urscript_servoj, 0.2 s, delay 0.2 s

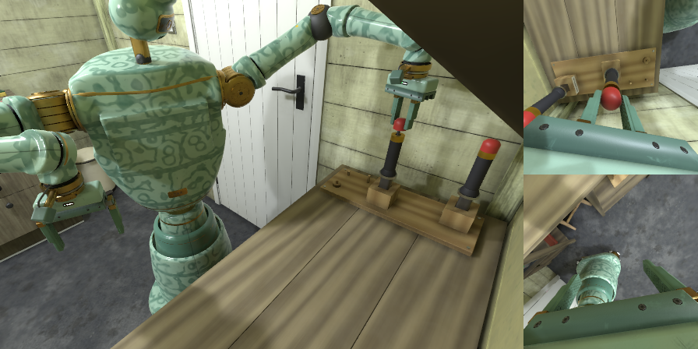R joints 112 55 -100 138 -119 102 -130, 360 -202 929, 0 0 -100, 0 -100 0, 110. L joints 4 122 -7 78 155 -99 110, 418 600 1062, 1 0 -100, -100 -6 -1, 34. Torso joints 253. Base. Camera 911 -7 1354, -78 31 -54, 39 92 -4
servoj([1.9551, 0.9674, -1.7483, 2.4051, -2.0721, 1.7795, -2.2699]) # right
rq_move(0) # right
servoj([0.0686, 2.1367, -0.1285, 1.3679, 2.7067, -1.7238, 1.9218]) # left
rq_move(177) # left
set_torso([0.253])
set_base([0.000, 0.000, 0.0000])

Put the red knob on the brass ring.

servoj([0.0548, 2.1251, -0.1322, 1.3693, 2.6954, -1.7143, 1.9162]) # left
rq_move(202) # left
set_base([0.000, 0.000, 0.0004])
